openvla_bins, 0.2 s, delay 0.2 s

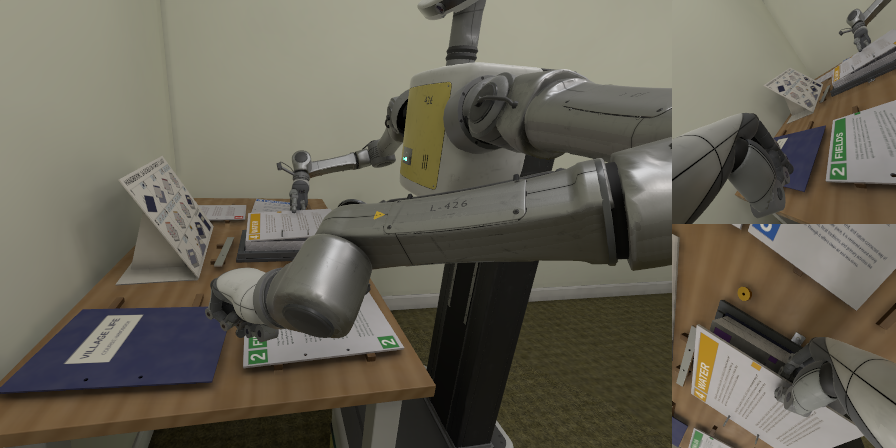R -148 -47 1190, 6 51 -86, -9 86 50, 0, tips 19 50 131, 25 66 134, 7 65 134, -11 46 60. L -140 157 486, -33 79 52, 67 58 -46, 0, tips 22 -47 87, 19 -51 134, 6 -47 80, -11 -43 72. Base. Camera 1180, 6 -95 -31

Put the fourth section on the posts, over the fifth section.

129 129 129 148 128 130 7 128 127 128 128 129 128 128 129 128 128 128 128 128 128 128 128 128 128 0 128 128 128 128 128 128 128 128 128 128 128 128 128 128 128
